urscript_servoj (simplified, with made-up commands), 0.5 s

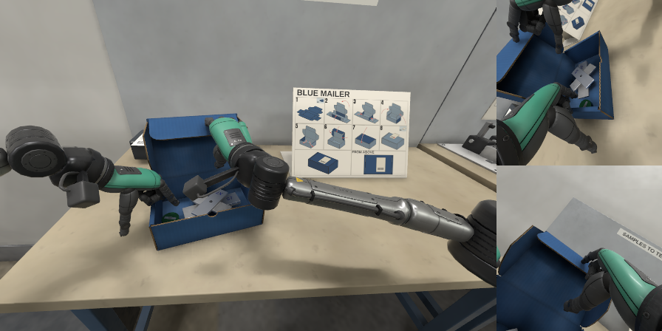R joints 91 42 -77 117 -4 -56 81, 645 -10 172, 76 23 -60, 57 19 80, 59, tips 15 -2 124, 14 101 124, 6 43 75, -10 41 66, -21 39 60. L joints 98 59 -77 111 87 -58 1, 548 125 55, 3 -1 -100, -62 78 -3, 70, tips 15 12 123, 15 -102 125, 7 -43 72, -10 -41 66, -21 -39 59. Torso joints 127. Base. Camera 220 -16 380, 83 -16 -53, -16 -99 5
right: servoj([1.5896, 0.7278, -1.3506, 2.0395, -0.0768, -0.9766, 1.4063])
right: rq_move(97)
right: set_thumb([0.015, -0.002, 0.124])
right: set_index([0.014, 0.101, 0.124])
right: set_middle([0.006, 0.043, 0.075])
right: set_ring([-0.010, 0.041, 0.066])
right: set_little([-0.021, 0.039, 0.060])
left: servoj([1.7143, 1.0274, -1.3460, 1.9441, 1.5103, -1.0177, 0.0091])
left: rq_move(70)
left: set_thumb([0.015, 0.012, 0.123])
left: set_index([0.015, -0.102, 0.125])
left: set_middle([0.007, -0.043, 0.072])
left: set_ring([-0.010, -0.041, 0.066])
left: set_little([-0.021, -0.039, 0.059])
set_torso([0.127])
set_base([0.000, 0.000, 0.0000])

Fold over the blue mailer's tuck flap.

right: servoj([1.7642, 0.7012, -1.2783, 2.0139, 0.4487, -1.1107, 1.1501])
right: rq_move(115)
right: set_thumb([0.015, -0.003, 0.125])
right: set_index([0.016, 0.088, 0.126])
right: set_little([-0.021, 0.039, 0.059])
left: servoj([1.7057, 1.0116, -1.3590, 1.9270, 1.5122, -1.0246, 0.0042])
left: rq_move(65)
left: set_thumb([0.016, 0.012, 0.123])
left: set_index([0.016, -0.106, 0.123])
left: set_middle([0.006, -0.047, 0.081])
left: set_ring([-0.011, -0.040, 0.067])
set_base([0.000, 0.000, 0.0002])
